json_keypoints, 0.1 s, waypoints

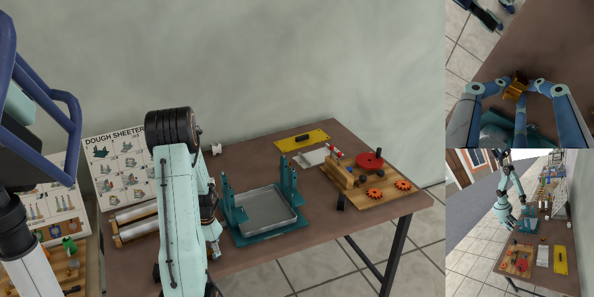R 335 -113 21, 0 0 -100, 98 20 0, 24, tips 0 -25 146, 14 11 144, -14 11 144. Base. Camera -455 -5 978, 80 -19 -57, -30 -95 -10
{"arm": {"points": [335.7, -113.8, 141.2, 313.7, -117.7, 21.3, 357.2, -108.8, 21.2], "thumb": [0.0, -24.8, 146.2], "index": [14.0, 11.2, 144.0], "middle": [-14.0, 11.1, 143.7]}, "base": [0.0, 0.0, 0.000]}

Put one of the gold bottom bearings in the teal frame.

{"arm": {"points": [335.7, -113.8, 145.2, 320.8, -116.1, 25.2, 350.1, -110.4, 25.2], "thumb": [0.0, -10.0, 140.3], "index": [9.5, 0.7, 140.0], "middle": [-10.1, 2.3, 140.7]}, "base": [0.1, 0.1, 0.000]}
